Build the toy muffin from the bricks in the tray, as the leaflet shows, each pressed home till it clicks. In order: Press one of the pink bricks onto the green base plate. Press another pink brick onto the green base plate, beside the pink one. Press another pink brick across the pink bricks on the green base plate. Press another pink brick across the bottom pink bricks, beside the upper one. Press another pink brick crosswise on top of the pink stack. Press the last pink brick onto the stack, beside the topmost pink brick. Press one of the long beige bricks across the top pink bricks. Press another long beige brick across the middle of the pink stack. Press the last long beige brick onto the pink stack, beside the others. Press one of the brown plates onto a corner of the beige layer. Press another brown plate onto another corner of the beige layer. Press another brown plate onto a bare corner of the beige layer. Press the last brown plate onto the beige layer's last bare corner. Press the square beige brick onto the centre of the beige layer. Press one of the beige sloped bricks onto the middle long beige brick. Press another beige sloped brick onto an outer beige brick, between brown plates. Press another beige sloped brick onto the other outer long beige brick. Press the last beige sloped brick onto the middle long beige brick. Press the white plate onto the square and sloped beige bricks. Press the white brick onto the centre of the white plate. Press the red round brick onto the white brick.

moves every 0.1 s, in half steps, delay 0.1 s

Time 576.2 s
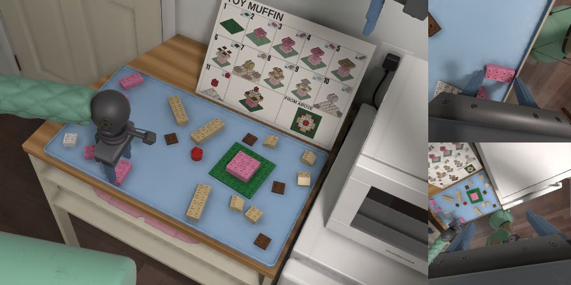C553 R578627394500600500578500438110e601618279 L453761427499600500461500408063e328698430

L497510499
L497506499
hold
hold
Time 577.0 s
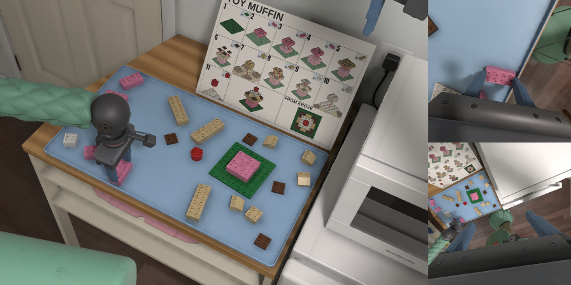C553 R578627394500600500578500438110e601618279 L453763427501600500461501408056e327700430

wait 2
L497486499
L497474499
L502458499e508478499
L506450498500496500500e511472500
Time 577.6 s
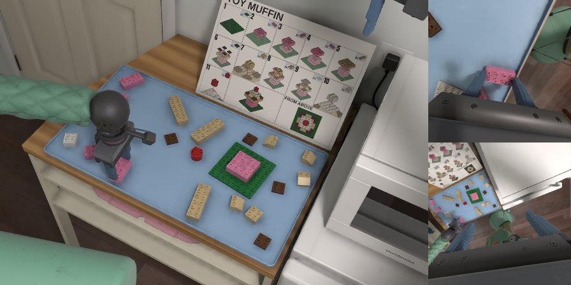C553 R578627394500600500578500438110e601618279 L453758427500600500461501408056e328697430

L519458500500488500500e524478508
L534476501500482500500e540486518
L558490501500472500500e563488529
L575496501500460500500e584486534
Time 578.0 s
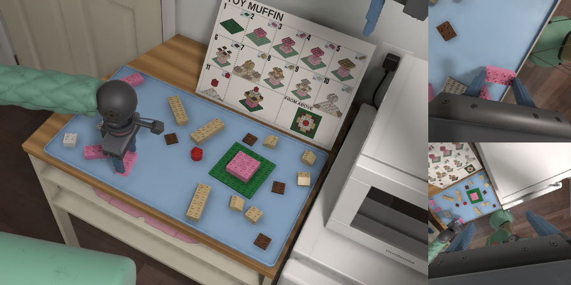C553 R578627394500600500578500438110e601618279 L459753427500600500471500404056e332693431

L596496500500450500500e602484538
L613496501499442498500e621484538
L623498501501436497500e626482534
L630498501502432499500e635480529
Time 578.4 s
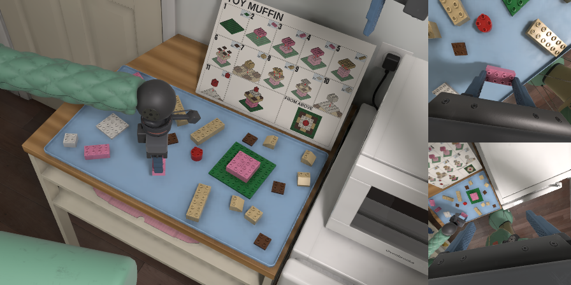C553 R578627394500600500578500438110e601618279 L481752428500600500509500400056e353689439

L632496500502430499500e641486522
L628496502501432497500e634490514
L617496501501438497500e621490506
L601498503501446497500e606492501
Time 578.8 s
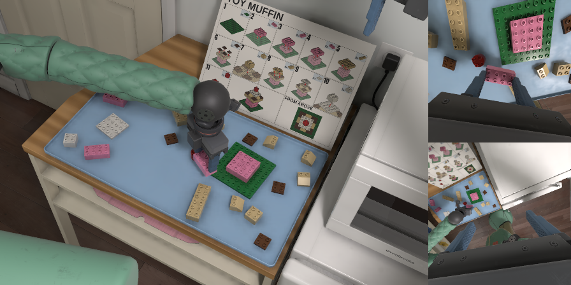C553 R578627394500600500578500438110e601618279 L509753429499600500557501418056e382684443

L581498501501456497500e589498499
L566498500499466498500e571502498
L542500500499476498500
L525502500500486500500
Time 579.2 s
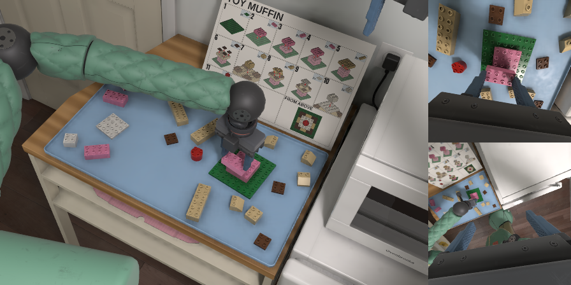C553 R578627394500600500578500438110e601618279 L526753429500600500579500438056e400682443

L508502499502494499500
L502500499
hold
hold
hold
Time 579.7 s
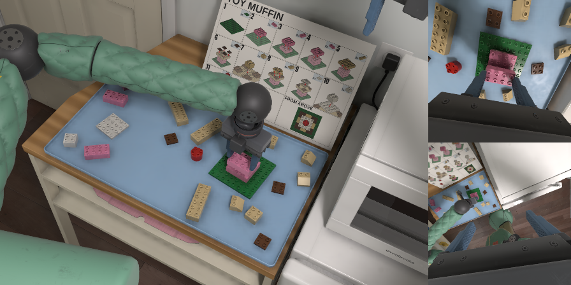C553 R578627394500600500578500438110e601617279 L529754430500600501581500442056e404682443

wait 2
L497502499
L497506499
L497506499
L497504499
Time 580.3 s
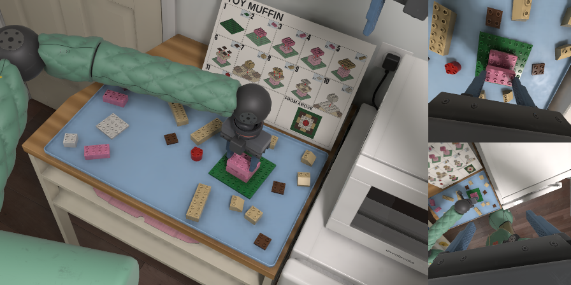C553 R578627394500600500578500438110e601618279 L529755430500600501581501442056e404682443

L497510499
L497516499
L497524499
L497530499498500501500
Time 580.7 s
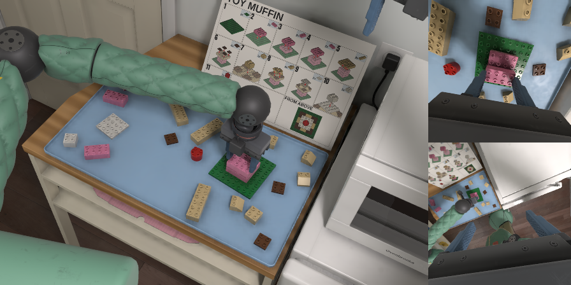C553 R577626394500600500578500438110e601617279 L529756430500600501581500442056e404683443

L497526499
L497522499
L497510499
L497498499
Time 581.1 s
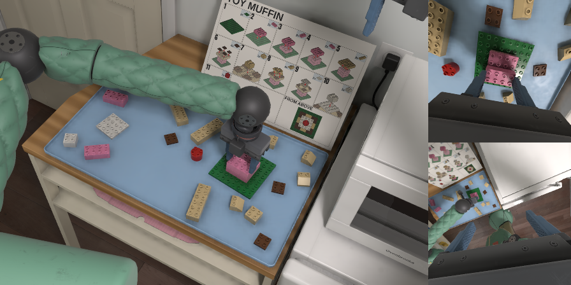C553 R578627394500600500578500438110e601617279 L529757430500600500581500442056e404684443

L497496499
hold
hold
hold
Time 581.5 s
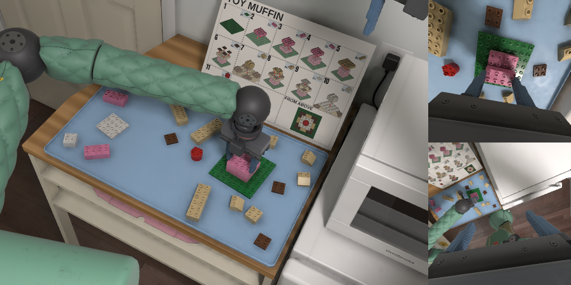C553 R578627394500600500578500438110e601618279 L529757430500600500581500442056e404684443

hold
L499496498500500500510
L497496499500500500507
L497496499
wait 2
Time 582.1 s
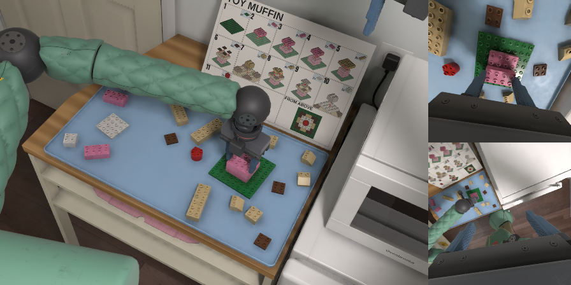C553 R578627394500600500578500438110e601618279 L528757430500600500581500442056e404684443

hold
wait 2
L497486499
L497478499e503492497
L491476503
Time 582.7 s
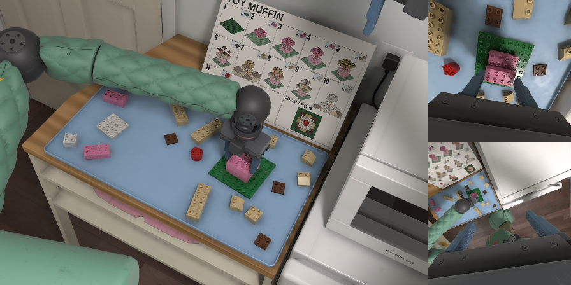C553 R578627394500600500578500438110e601618279 L529756430500600500581500442063e404684443

L482482509500498500500
L469490519
L455496529500496500500
L438498541500494500500
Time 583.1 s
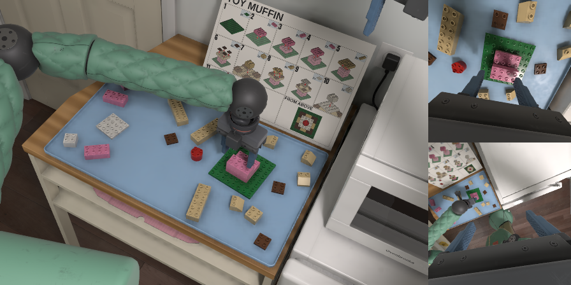C553 R578627394500600500578500438110e601618279 L525752432500600500582500443063e400682443

L424498550500492500500e431508503
L409498562500492500500e415506500
L401496567500492500500e410512498
L394496571500490500500e404514493
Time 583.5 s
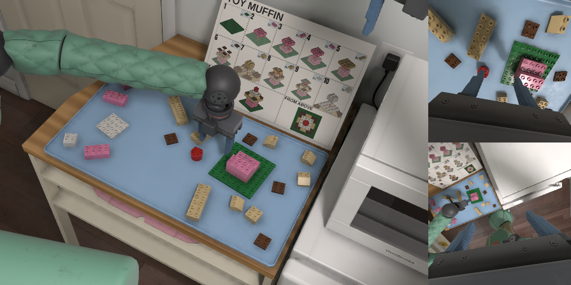C553 R577627394500600500578500438110e601618279 L510753443500600500585500447063e384682443

L396498571500490500500e410518491
L397498570500490500500e418516489
L396498573500490500500e421514485
L397496570502490499500e422516483
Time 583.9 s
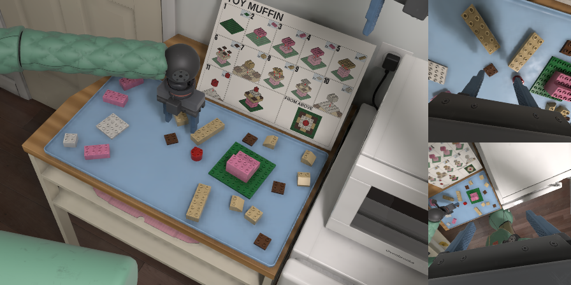C553 R578627394500600500578500438110e601618278 L487753459500600499588500453063e363685441

L394496571503490501500e426518482
L396498571501490502500e434516481
L396500573500490500500e438520481
L404504565500492500500e445522483
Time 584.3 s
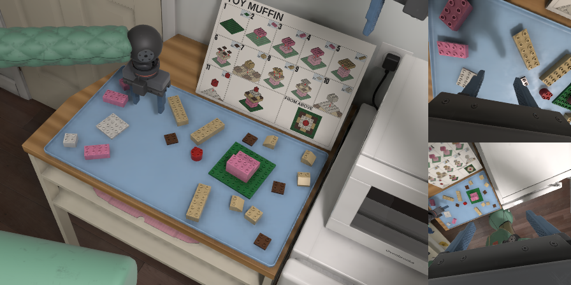C553 R578627394500600500578500438110e601618278 L465753474500600500592500460063e345687436

L417512554500494500500e459518487
L431520545501494502500
L447524536501494502500
L464520523
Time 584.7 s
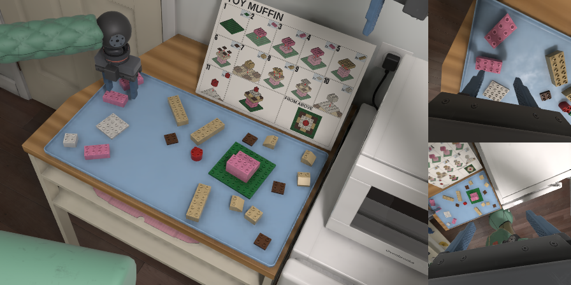C553 R578627394500600500578500438110e601618278 L446756487500600500594500465063e333691431

L477512514502498499500
L489502504
L496498499
L499498498500500500500
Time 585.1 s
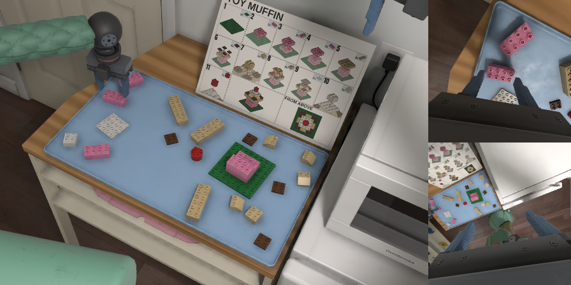C553 R578627394500600500578500438110e601618278 L442759490500600500594500467063e331693431

L499498498
hold
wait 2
L501504497
L503510497
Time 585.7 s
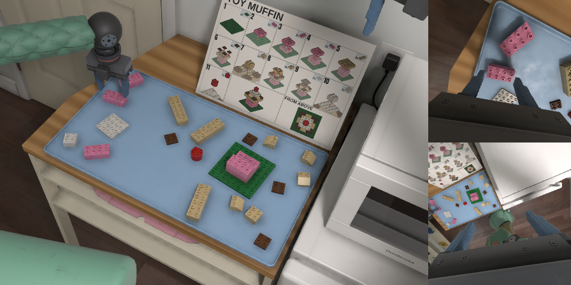C553 R578627394500600500578500438110e601618278 L442759490500600500594500467063e331693431

L501514497
L497512499
L497508499
L497504499
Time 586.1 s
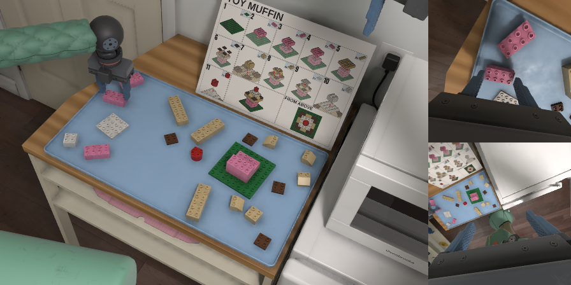C553 R578627394500600500578500438110e601618278 L443762490500600500594500467063e331694431

hold
hold
L499498496500500500481
hold
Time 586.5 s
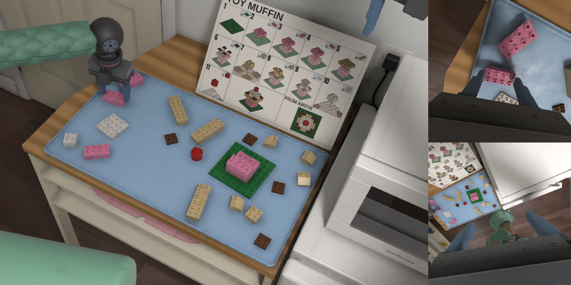C553 R578627394500600500578500438110e601618278 L443763490500600500594500467063e331695431

hold
L497496499
hold
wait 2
L504486494
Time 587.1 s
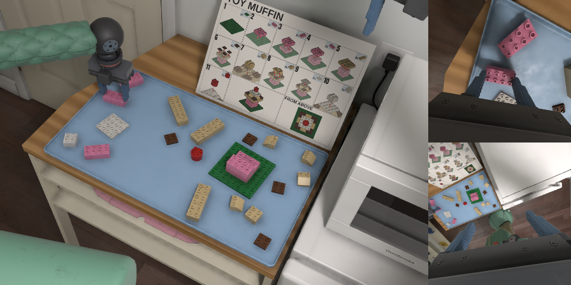C553 R578627394500600500578500438110e601618278 L443763490500600500594500467056e331695431

L515472488e517490507
L531452481500504500500e526476508
L545438471e533472510
L563440461500506500500e545472514
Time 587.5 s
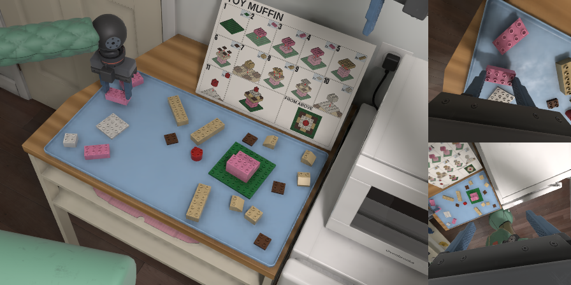C553 R577627394500600500578500438110e601618278 L446758488500600500594500466056e333692432

L576450452500508500500e558478520
L592472442500508500500e568486525
L601486437499508498500e580488527
L605496436499510498500e586492527
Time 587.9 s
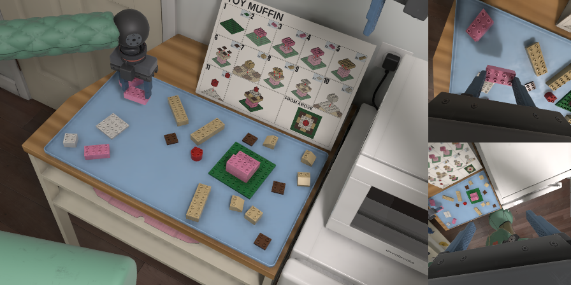C553 R578627394500600500578500438110e601618278 L463748478500600500592500461056e344685435

L606496433500510500500e592494527
L604498434500510500500e593498524
L606498433499510498500e596498521
L605498436499510498500e600500518
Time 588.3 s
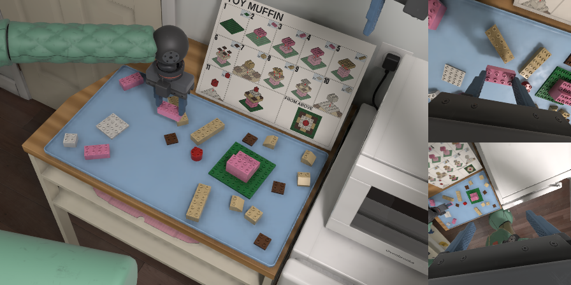C553 R578627394500600500578500438110e601618278 L486748464499600500589501454056e363682440

L608496432499510498500e607500515
L604496434502510499500e603500510
L603498436502510499500e608502506
L596496441499508498500e601504503
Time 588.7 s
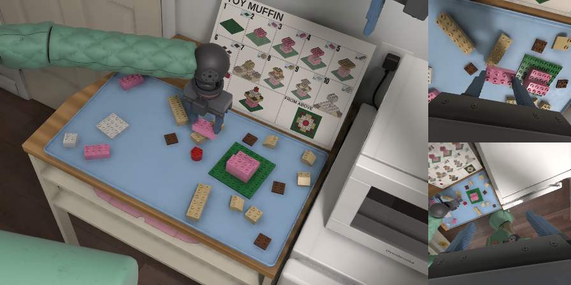C553 R578627394500600500578500438110e601618278 L509748451500600500585500448056e384681443

L583496447499506498500e589506500
L565496456499506498500e576508499
L549498466500506500500e561508498
L534502477
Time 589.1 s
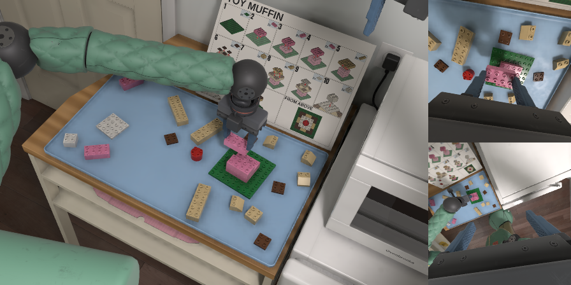C553 R578627394500600500578500438110e601617279 L528748440500600500582500443056e402680442

L520504484
L508502493
hold
hold
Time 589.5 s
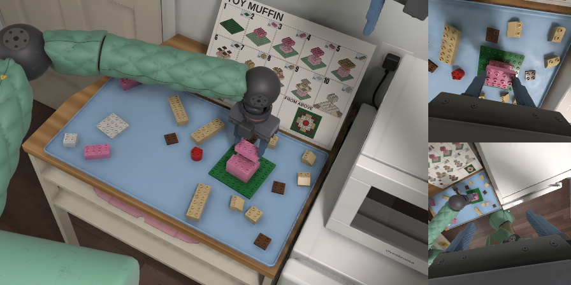C553 R578627394500600500578500438110e601617279 L533749436500600500582500442056e408681442

hold
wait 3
L496504499
L495512498
L497520497
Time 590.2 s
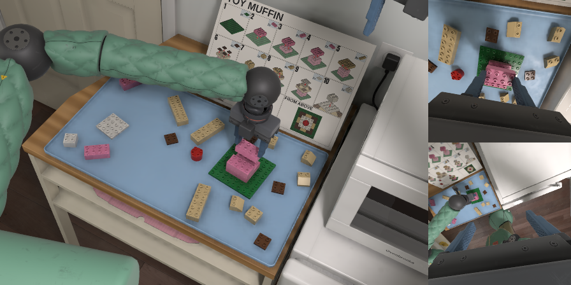C553 R578627394500600500578500438110e601618279 L533749436500600500582500442056e408681442

L497522497502502499500
L497518497
L497512497
L497506497
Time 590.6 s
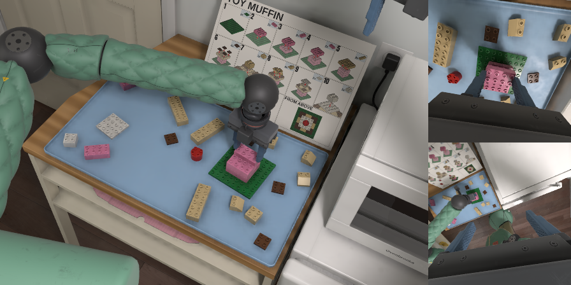C553 R578627394500600500578500438110e601618279 L533754436500600500581500441056e408683443

L497504497
L497510497
L497516499e509510501
L497522499
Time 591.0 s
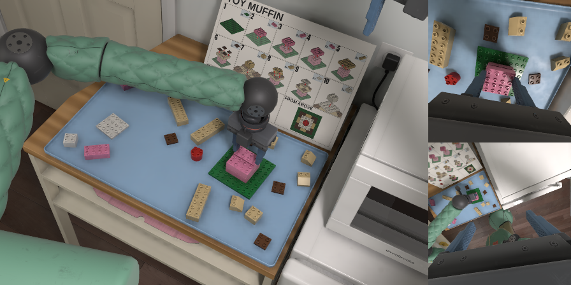C553 R578627394500600500578500438110e601618279 L533756436500600500581500441056e408685443

L497530499
L497528499
L497524499
L497512499
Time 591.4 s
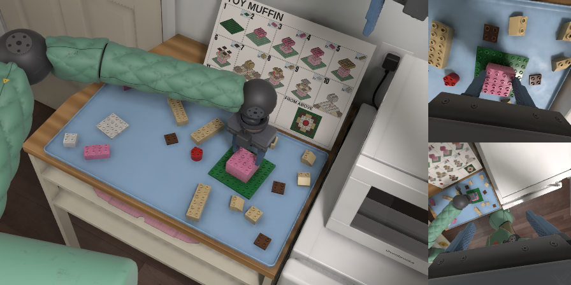C553 R577627394500600500578500438110e601618279 L533757436500600501581500442056e408684443

L497500499
L497496499
hold
hold
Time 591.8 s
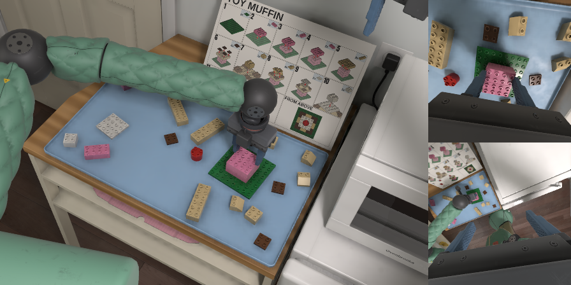C553 R578627395500600500578500438110e601618279 L533757436500600500581500441056e408685443

hold
hold
L499496498500500500510
L500496500500500500507
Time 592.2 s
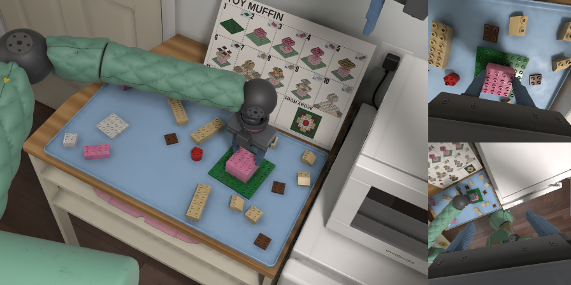C553 R578627394500600500578500438110e601618279 L533757436500600500581500441056e408684443

hold
hold
L497498497
hold
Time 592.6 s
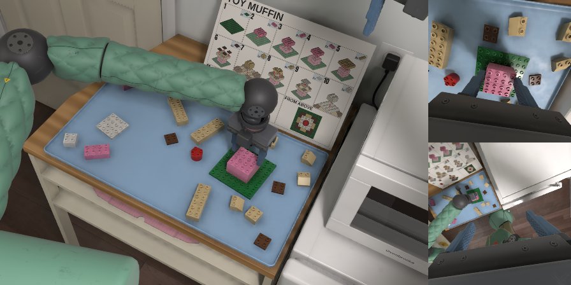C553 R578627394500600500578500438110e601618279 L533757436500600500581500441063e408684443

hold
L497486499
L497476499500500500468
L491476503
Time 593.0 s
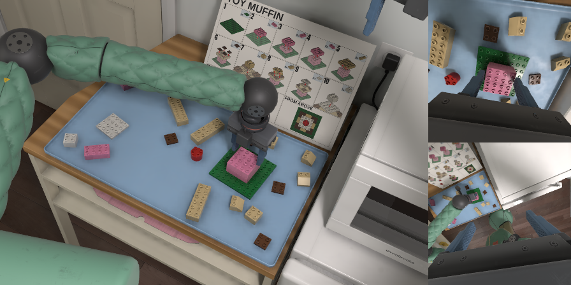C553 R578627394500600500578500438110e601618279 L533755436500600500581500441063e408683443

L482482510500502500500
L470490523499504498500
L458496536499506498500e466508506
L441498550500508500500
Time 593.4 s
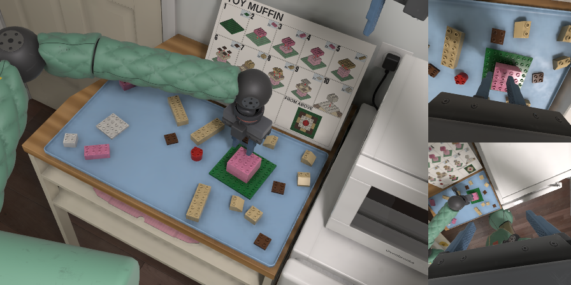C553 R578627394500600500578500438110e601618279 L527753441500600500579500439031e401683443

L429496559500510500500
L416498570500510500500
L406496582500512500500e422516502
L403496585500514500500e421514498
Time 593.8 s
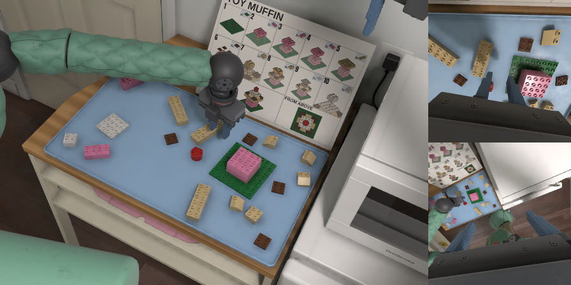C553 R578627394500600500578500438110e601618279 L513753453501600500575500434031e389685444

L399496586500514500500e423518497
L402498583501512502500e428520495
L402498583503512501500e434520493
L404498583500512500500e438522492
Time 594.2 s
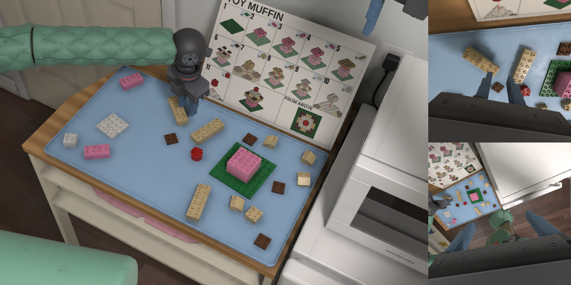C553 R577627394500600500578500438110e601618278 L492752472500600500568500427031e371687443

L401498586500512500500e440522491
L402498583500514500500e449522493
L402498583503514501500e452520491
L412504575503512501500e464522494
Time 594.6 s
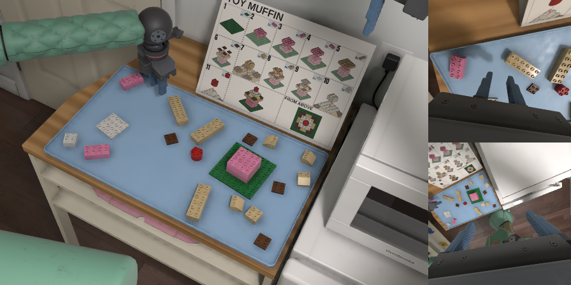C553 R577627394500600500578500438110e601618278 L468753493500600500560500420031e353692440

L423512565500510500500e473520495
L435520557500508500500
L451522541
L467520526502504499500
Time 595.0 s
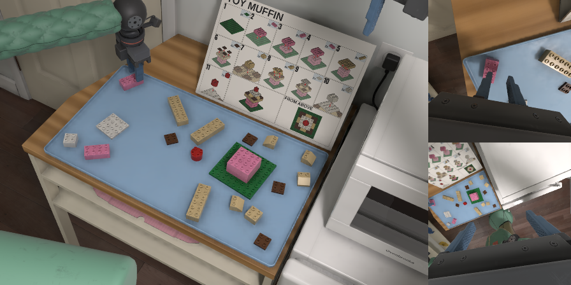C553 R578627394500600500578500438110e601618278 L456756504500600500555499416031e348694438

L478512516
hold
L496498499501500502500
hold
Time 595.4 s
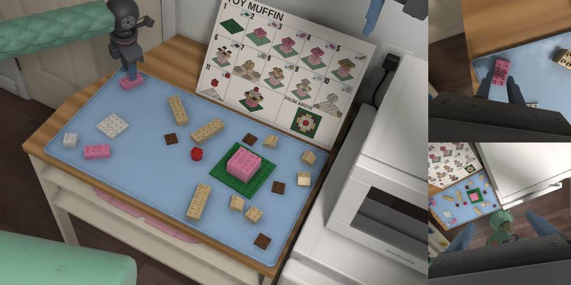C553 R578627394500600500578500438110e601618278 L452759507501600500554500416031e345697438

hold
hold
hold
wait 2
L501504497
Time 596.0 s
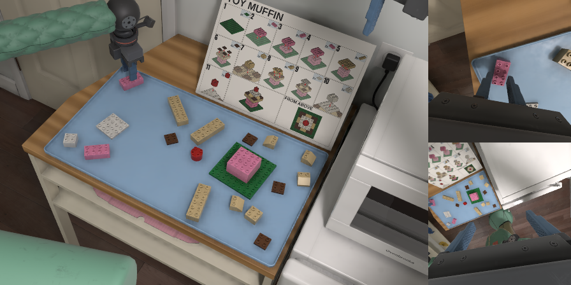C553 R578627394500600500578500438110e601618278 L452759507500600500554500416031e346697438

L501510497
L501514497
L499512498
L497508499
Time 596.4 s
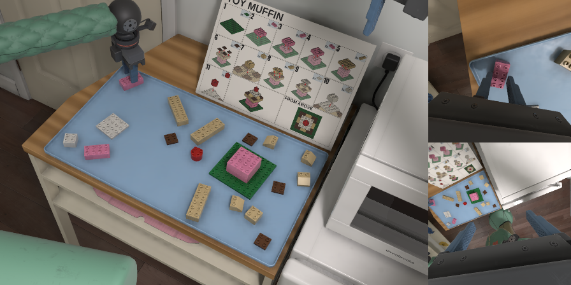C553 R578627394500600500578500438110e601618278 L452762507500600500554500416031e346698438

L497506499
hold
hold
L497496499499500498481
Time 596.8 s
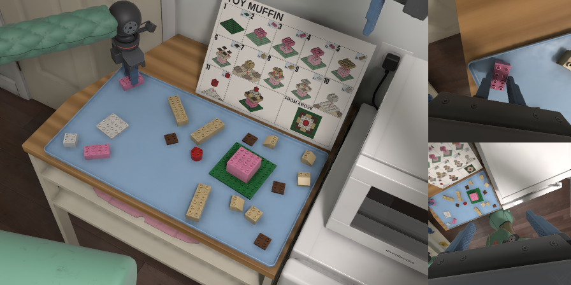C553 R578627394500600500578500438110e601618278 L452763507500600500554500416031e346699439

hold
L497498499500500500500
hold
hold
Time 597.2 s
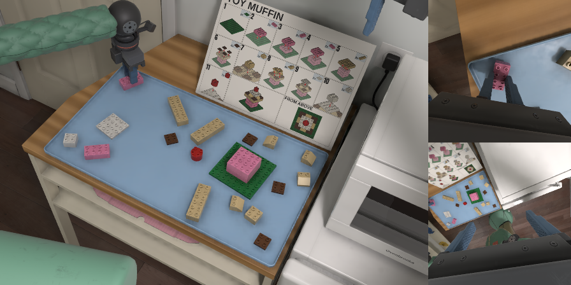C553 R578627394500600500578500438110e601618278 L452763507500600500554500416024e346699438

hold
L504486492
L512472485500498500500e517490505
L525452474500496500500e520478503
L537436461500494500500e527468503
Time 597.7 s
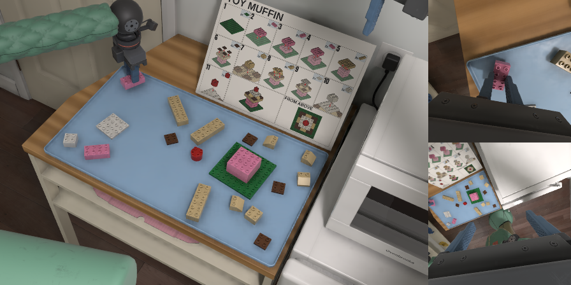C553 R578627394500600500578500438110e601618278 L454760505500600500555500416024e346698438

L550438449500492500500e532474506
L562452436500492500500e539476508
L575474425500490500500e548480511
L583488418499488498500
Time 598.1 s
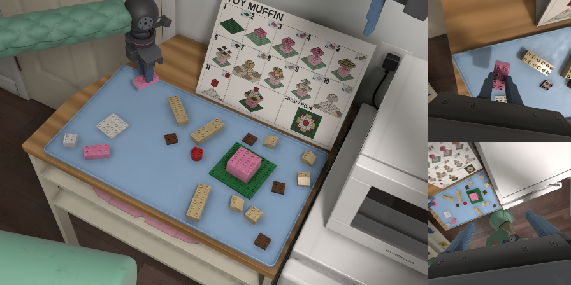C553 R578627394500600500578500438110e601618278 L467748494500600500559500419024e351690439

L588496414499486498500
L586498413500486500500e564490514
L587498410500486500500e570490513
L589496409499486498500e574490512
